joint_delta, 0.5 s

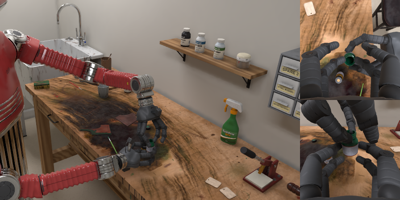R joints 30 7 -36 73 81 -24 30, 645 77 105, 60 78 -17, 79 -61 0, 30, tips 18 -22 147, 18 24 147, -18 21 147, -18 -21 147. L joints 64 20 -56 73 -118 78 -99, 661 72 157, 27 -33 -91, -77 -63 0, 46, tips 18 31 147, 18 -31 147, -18 -17 145, -18 17 145. Torso joints 491. Camera 722 -995 874, -7 89 -45, 99 10 5

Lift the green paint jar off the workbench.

R500500500500500500500499t500500500i500499500m500489500r500511500 L500500500500500500500499t500501500i500500500m500515493r500485493
